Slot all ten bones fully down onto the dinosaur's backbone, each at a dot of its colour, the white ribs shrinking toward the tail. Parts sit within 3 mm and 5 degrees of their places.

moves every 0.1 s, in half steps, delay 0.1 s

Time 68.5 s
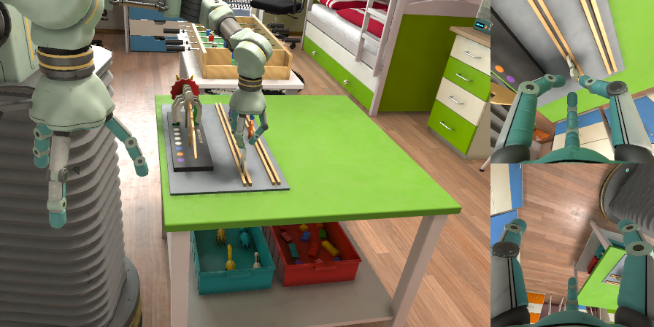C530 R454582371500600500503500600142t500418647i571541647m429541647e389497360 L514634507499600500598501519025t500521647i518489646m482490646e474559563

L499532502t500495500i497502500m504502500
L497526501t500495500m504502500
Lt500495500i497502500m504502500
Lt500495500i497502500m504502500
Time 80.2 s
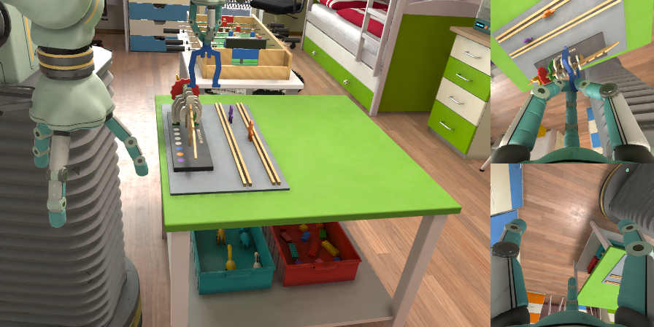C530 R454582371500600500503500600142t500418647i571541647m429541647e389497360 L482577540500600501528500404000t500511646i505496645m495495644e446519601

L466512457
L482508482498504499500
L492504494
hold
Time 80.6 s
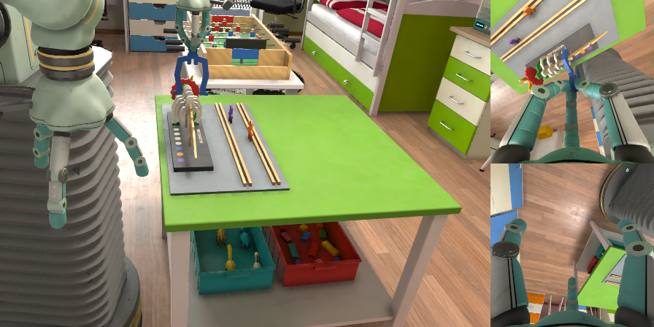C530 R454582371500600500503500600142t500418647i571541647m429541647e389497360 L476579531500600501520501402000t500511646i505496645m495495644e450519596

hold
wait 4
L498498504
hold
hold
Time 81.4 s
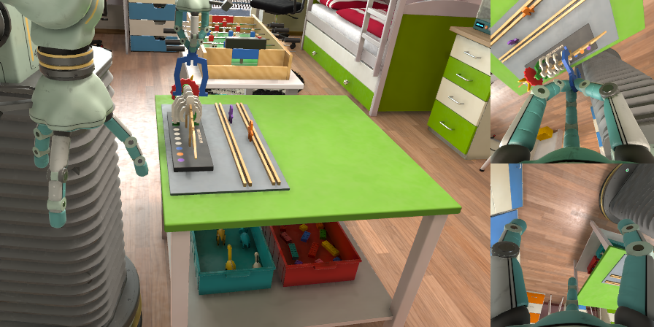C530 R454582371500600500503500600142t500418647i571541647m429541647e389497360 L476580531500600500520500402000t500511646i505496645m495495644e450519596

hold
L497508503
L497524503499498497500
L496550505499496497500e507524505
L498574506498496495500
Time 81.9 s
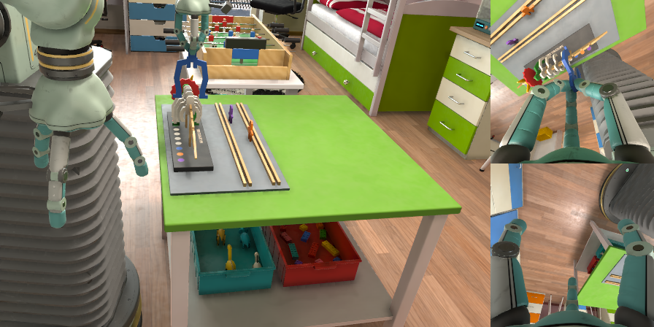C530 R454582371500600500503500600142t500418647i571541647m429541647e389497360 L476582531500600500520500402000t500511646i505496645m495495644e451520597

L498596504
L498608504499498497500
L497608501
L497598501
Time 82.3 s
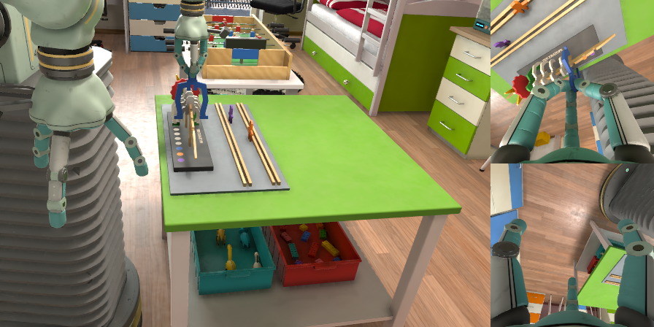C530 R454582371500600500503500600142t500418647i571541647m429541647e389497360 L476600531502600499522499402000t500511646i505496645m495495644e453529598

L497578501
L497558501
L497542503
L497536501
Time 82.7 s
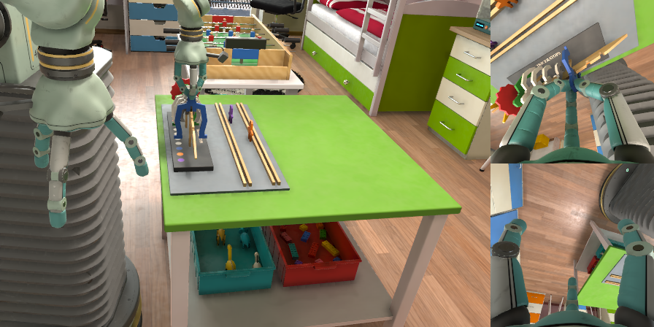C530 R454582371500600500503500600142t500418647i571541647m429541647e389497360 L476613531502600499522499403000t500511646i505496645m495495644e456538598

L497536501
L499538502
L499534502m532521467
L498530504
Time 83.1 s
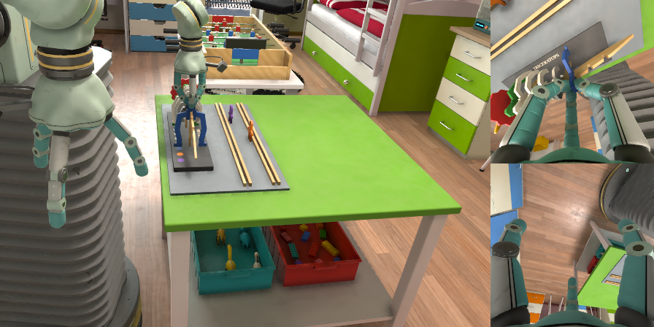C530 R454582371500600500503500600142t500418647i571541647m429541647e389497360 L476620531503600499522499402000t500511646i505495645m495495644e457542597

hold
L496518505
hold
hold
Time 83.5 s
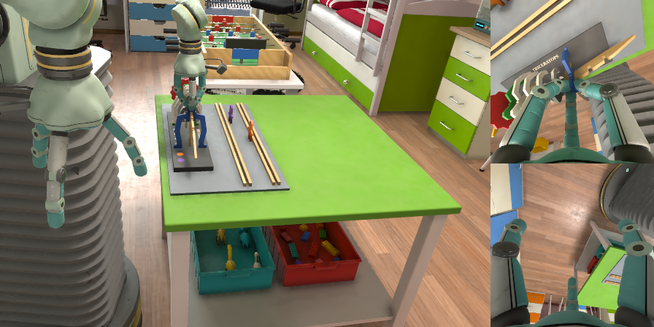C530 R454582371500600500503500600142t500418647i571541647m429541647e389497360 L476621531504600499522498402000t500510645i505495645m495495644e457543597

L498508504t500484491i481512486m518512486
L496498505t500500501i499500500m501500500
L498496506t500501500i501499500m499499500
Lt500502500i502499500m498499500
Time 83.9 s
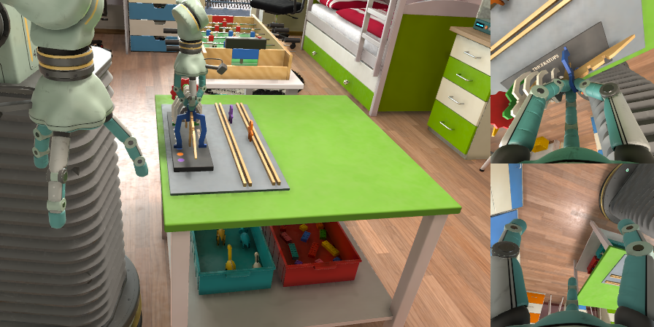C530 R454582371500600500503500600142t500418647i571541647m429541647e389497361 L476621531503600499522498402002t500511646i505495645m495494645e457543597

L498496504t500503499i503498500m498499500
L497494503t500504499i507497500m495498500
L497482501t500505500i509496501m494498501
L499470502t500505500i508497501m493498501
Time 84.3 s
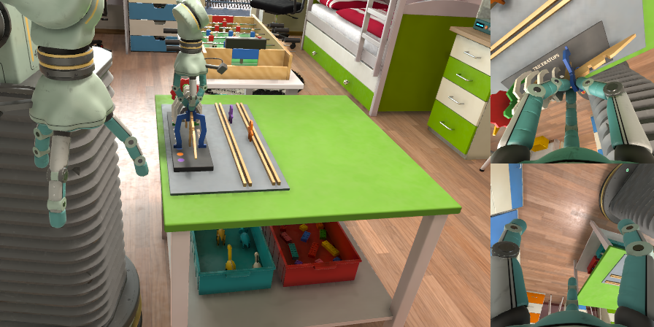C530 R454582371500600500503500600142t500418647i571541647m429541647e389497361 L476621531503600499522499402009t500516646i509493645m491493645e457543598

L505454504500494500500i507497501m493497501
L511448509500484500500t500502501m495498501
L525456517500472500500
L536472524500464500500
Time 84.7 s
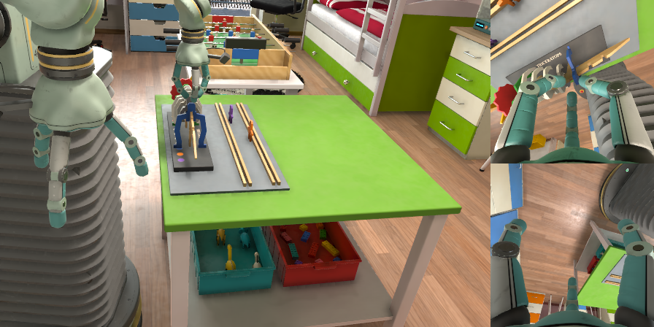C530 R454582371500600500503500600142t500418647i571541647m429541647e389497361 L477613532503600499528499404025t500521646i518489646m483490646e456539598

L542490529499458502500
L544500529497456501500m499500500
L544506529498456499500
L544508529500456500500
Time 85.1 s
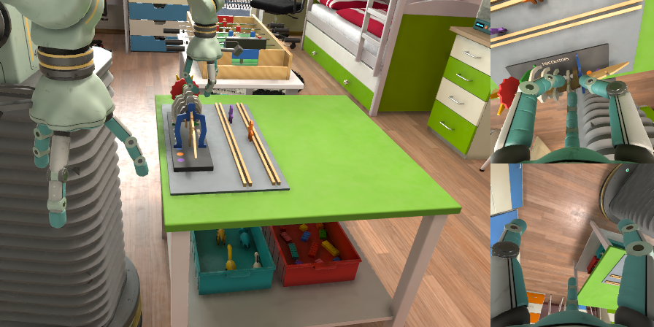C530 R454582371500600500503500600142t500418647i571541647m429541647e389497360 L484611536502600499548499412026t500521647i518489646m482490646e454539600

L544512529500456500500
L544514529500456500500
L544516529500456500500
L542516529500456500500
